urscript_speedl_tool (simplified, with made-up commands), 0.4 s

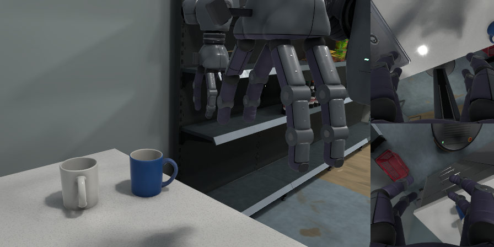R 78 195 868, 0 100 -1, 26 -1 -97, 81, tips 22 -51 176, 22 48 176, -22 48 176, -22 -49 176. L 110 112 381, 0 100 0, -32 0 95, 151, tips 22 88 176, 22 -88 176, -22 -88 176, -22 88 176. Camera 347, 1 27 96, 100 -3 0

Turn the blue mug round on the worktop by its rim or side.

right: speedl(in_tool([-0.061, 0.050, 0.036, 0.01, -0.01, 0.09]), a=5)
right: rq_move(122)
right: set_thumb([0.000, 0.011, 0.000])
right: set_index([0.000, 0.021, 0.001])
right: set_middle([0.000, 0.021, 0.001])
right: set_ring([0.000, -0.021, 0.001])
left: speedl(in_tool([0.001, 0.001, 0.000, 0.00, 0.00, 0.00]), a=5)
left: rq_move(0)
left: set_thumb([0.000, 0.000, 0.000])
left: set_index([0.000, 0.000, 0.000])
left: set_middle([0.000, 0.000, 0.000])
left: set_ring([0.000, 0.000, 0.000])
